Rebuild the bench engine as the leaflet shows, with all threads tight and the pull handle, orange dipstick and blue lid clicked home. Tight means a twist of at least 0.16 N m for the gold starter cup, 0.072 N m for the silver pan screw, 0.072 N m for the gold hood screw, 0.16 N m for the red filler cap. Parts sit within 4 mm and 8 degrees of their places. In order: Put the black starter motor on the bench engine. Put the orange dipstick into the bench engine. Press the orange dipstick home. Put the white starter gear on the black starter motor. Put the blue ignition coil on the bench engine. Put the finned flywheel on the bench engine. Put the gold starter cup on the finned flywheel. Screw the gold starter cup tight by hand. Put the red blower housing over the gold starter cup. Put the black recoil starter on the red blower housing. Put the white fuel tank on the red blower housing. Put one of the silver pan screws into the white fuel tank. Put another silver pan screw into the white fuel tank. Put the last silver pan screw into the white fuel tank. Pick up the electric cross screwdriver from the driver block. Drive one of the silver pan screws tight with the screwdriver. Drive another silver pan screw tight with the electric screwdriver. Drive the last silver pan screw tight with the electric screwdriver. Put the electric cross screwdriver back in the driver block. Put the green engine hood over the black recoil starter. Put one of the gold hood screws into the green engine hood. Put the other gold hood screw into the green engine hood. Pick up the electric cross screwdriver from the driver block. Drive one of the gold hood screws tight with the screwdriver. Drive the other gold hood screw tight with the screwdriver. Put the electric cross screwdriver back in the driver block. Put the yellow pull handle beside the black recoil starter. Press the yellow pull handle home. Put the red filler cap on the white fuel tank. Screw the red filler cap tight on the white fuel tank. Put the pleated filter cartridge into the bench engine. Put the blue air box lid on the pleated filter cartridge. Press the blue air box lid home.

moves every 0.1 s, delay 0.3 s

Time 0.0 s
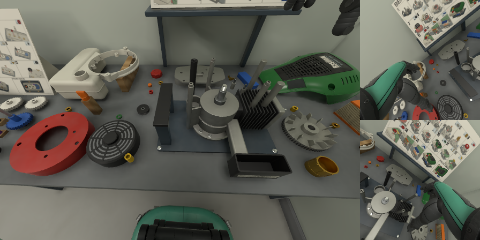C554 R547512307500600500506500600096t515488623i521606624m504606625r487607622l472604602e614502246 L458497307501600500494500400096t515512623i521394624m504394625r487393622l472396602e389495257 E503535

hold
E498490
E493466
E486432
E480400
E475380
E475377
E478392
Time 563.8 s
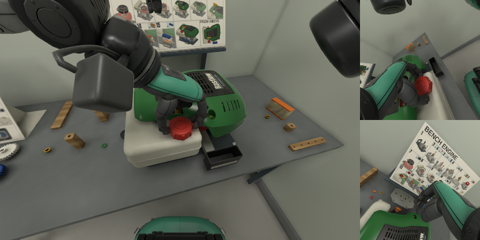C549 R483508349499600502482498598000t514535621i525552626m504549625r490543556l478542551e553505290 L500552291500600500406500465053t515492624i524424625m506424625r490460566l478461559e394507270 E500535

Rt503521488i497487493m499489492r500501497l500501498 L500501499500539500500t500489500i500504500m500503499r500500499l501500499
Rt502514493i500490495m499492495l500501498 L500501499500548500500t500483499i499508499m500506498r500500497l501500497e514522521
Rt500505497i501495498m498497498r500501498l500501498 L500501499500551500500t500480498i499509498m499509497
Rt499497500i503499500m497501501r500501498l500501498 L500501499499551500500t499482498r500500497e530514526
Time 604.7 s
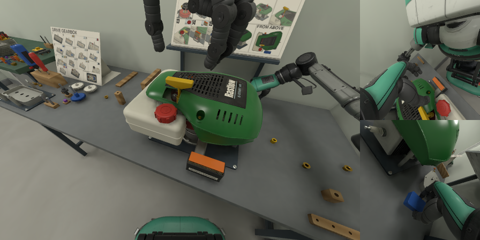C549 R584594366497597523400495506023t515520624i515569626m507545563r490542556l478541551e601549275 L500512291500600500417500555066t515494625i524413626m507413626r490459566l479461560e413503282 E500535

B498502495
B493506485
B487511470
B481517456
B476522445
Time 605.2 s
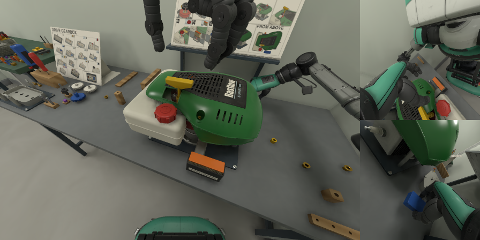C549 R584594366496597523400495506023t515520624i515569626m507545563r490543556l478542551e601549275 L500512291500600500417500555066t515494625i524413626m507413626r490459566l479461560e412503282 E500535

B472526436
B470528429
B469530425
B468530424
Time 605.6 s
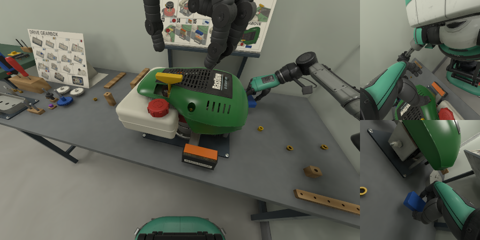C549 R584594366496597523400495506023t515520624i515569626m507545563r490543556l478542551e601549271 L500512291500600500417500555066t515494625i524413626m507413626r490459566l479461560e413503282 E500536

B469530426
B471527431
B475524439
B479520450
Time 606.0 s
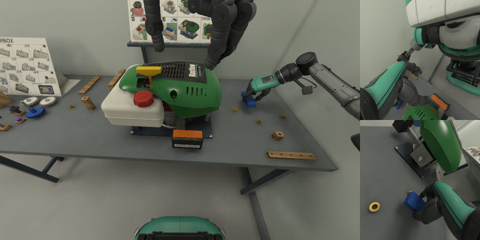C549 R584594366496597523400495506023t515520624i515569626m507545563r490543556l478542551e601549275 L500512291500600500417500555066t515494625i524413626m507413626r490459566l479461560e412503282 E500535

B484515462
B489509475
hold
hold
